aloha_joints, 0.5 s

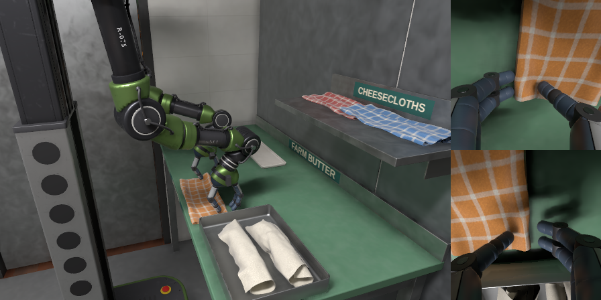R joints -15 0 73 10 -111 15, 361 -129 827, 2 0 -100, 100 0 2, 30, tips 0 -24 146, 12 23 147, -12 23 147. L joints -18 1 73 11 -110 18, 360 111 827, 2 0 -100, -100 0 -2, 29, tips 0 24 146, 12 -23 147, -12 -23 146. Torso joints 818. Base. Camera 95 -953 1393, 28 88 -39, 95 -31 -1
[-0.312, 0.017, 1.266, 0.200, -1.926, 0.317, 0.23, 0.000, 0.024, 0.146, 0.012, -0.023, 0.147, -0.012, -0.023, 0.146, -0.259, 0.003, 1.282, 0.174, -1.935, 0.266, 0.24, 0.000, -0.024, 0.146, 0.012, 0.023, 0.147, -0.012, 0.023, 0.147, 0.818, 0.000, 0.000, 0.000]

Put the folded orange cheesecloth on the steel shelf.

[-0.304, 0.033, 1.251, 0.197, -1.920, 0.306, 0.24, 0.000, 0.024, 0.146, 0.012, -0.023, 0.147, -0.012, -0.023, 0.146, -0.258, 0.017, 1.269, 0.168, -1.932, 0.265, 0.24, 0.000, -0.024, 0.146, 0.012, 0.023, 0.147, -0.012, 0.023, 0.147, 0.818, 0.000, 0.000, 0.000]
